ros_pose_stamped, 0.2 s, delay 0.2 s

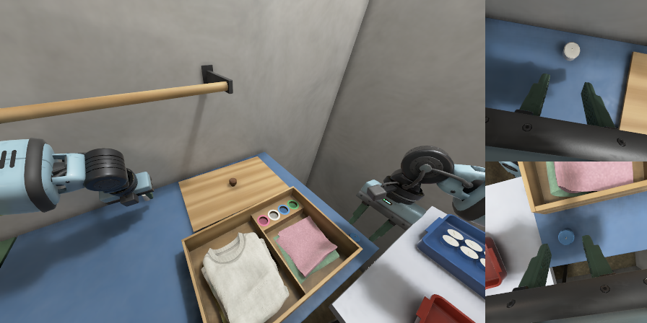R 448 -325 73, -12 24 -96, 87 50 1, 45. L 554 329 68, 38 18 -91, 43 -90 0, 46. Base. Head 0 38. Camera 215 0 481, 79 0 -61, 0 -100 0
right_pose: {position: {x: 0.4484, y: -0.3248, z: 0.0729}, orientation: {x: -0.496, y: -0.858, z: -0.072, w: 0.113}}
right_gripper: {position: 0.0447}
left_pose: {position: {x: 0.5536, y: 0.3287, z: 0.0679}, orientation: {x: -0.952, y: -0.215, z: -0.212, w: 0.049}}
left_gripper: {position: 0.0455}
base: {forward: 0.0000, left: 0.0000, turn_left: 0.000}
head: {pan: 0.001, tilt: 0.661}

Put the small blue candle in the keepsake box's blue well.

right_pose: {position: {x: 0.4483, y: -0.3248, z: 0.0641}, orientation: {x: -0.496, y: -0.858, z: -0.068, w: 0.111}}
left_pose: {position: {x: 0.5799, y: 0.3516, z: 0.0634}, orientation: {x: -0.942, y: -0.254, z: -0.212, w: 0.056}}
head: {pan: 0.001, tilt: 0.663}
